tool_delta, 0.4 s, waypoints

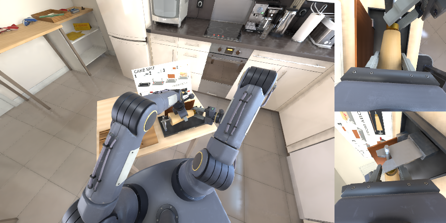R 188 631 451, -83 26 50, 11 94 -32, 48. L 108 634 426, 33 94 11, 33 -1 -94, 60. Base. Camera 1475, 0 81 59, 100 0 0

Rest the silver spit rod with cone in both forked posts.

R500500499500500500486 L500500498500500500490 B500500500
